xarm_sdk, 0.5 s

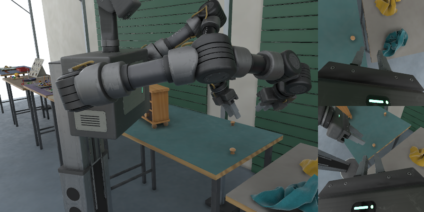R 591 100 291, -37 67 -64, 88 48 0, 20. L 492 198 227, 44 20 -87, 59 -79 12, 38. Base. Camera 499 -891 574, -28 92 -27, 96 28 -3
right.set_servo_cartesian([591.4, 100.4, 290.6, -179.8, -50.1, 118.6])
right.set_gripper_position(151)
left.set_servo_cartesian([492.4, 198.4, 227.2, 172.2, -28.0, 40.5])
left.set_gripper_position(295)
base.move(0.0, 0.0, 0.0)

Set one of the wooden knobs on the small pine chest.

right.set_servo_cartesian([591.1, 100.8, 290.8, -179.7, -50.2, 118.5])
left.set_servo_cartesian([548.9, 327.4, 184.0, 167.5, -11.1, 73.9])
left.set_gripper_position(318)
